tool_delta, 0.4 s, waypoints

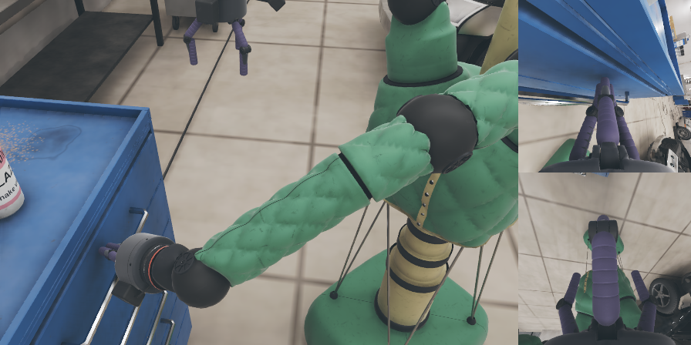R -63 395 757, 0 100 0, -60 0 80, 102. L -252 593 475, -72 44 53, -26 -88 39, 2. Camera 686, 0 66 75, 100 0 0

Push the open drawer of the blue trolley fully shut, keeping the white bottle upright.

R499499500500500500500 L503502505500500500498
